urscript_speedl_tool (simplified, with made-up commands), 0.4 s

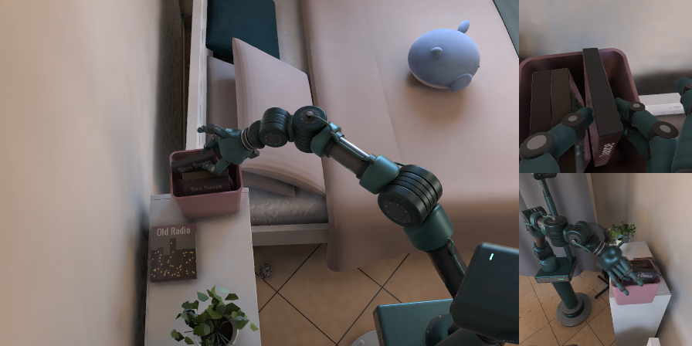R -146 1070 712, -73 68 8, 4 -8 100, 17, tips 0 -22 144, 35 78 145, 12 13 146, -12 13 146, -35 78 145. Camera 1241, 0 85 53, 100 0 0

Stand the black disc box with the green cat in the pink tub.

speedl(in_tool([0.000, 0.000, 0.001, 0.00, 0.00, 0.00]), a=5)
rq_move(216)
set_thumb([0.000, -0.048, 0.018])
set_index([0.000, 0.000, 0.000])
set_middle([0.000, 0.035, 0.013])
set_ring([0.000, 0.038, 0.015])
set_little([0.000, 0.000, 0.000])
